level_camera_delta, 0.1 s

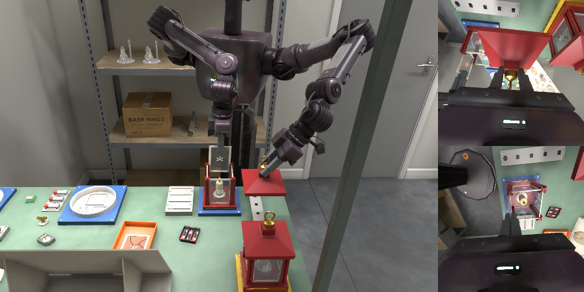R 14 572 954, -3 100 0, 3 0 -100, 1. L 142 537 784, -60 80 -1, 2 0 -100, 31. Base. Camera 1676, 1 51 86, 100 -2 0

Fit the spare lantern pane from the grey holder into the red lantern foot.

R498530500500500498499 L501500500500500500470 B500500500
